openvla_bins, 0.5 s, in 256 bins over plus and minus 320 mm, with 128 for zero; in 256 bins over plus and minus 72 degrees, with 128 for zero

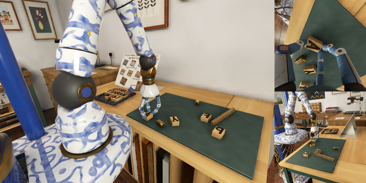R 65 100 654, 8 93 37, 68 -32 66, 35, tips 0 -49 147, 11 8 148, -11 8 148. Base. Camera 372, -7 -93 -36

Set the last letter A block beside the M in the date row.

127 118 124 128 128 128 36 128 128 128 128 128 128 128 127 128 128 128 128
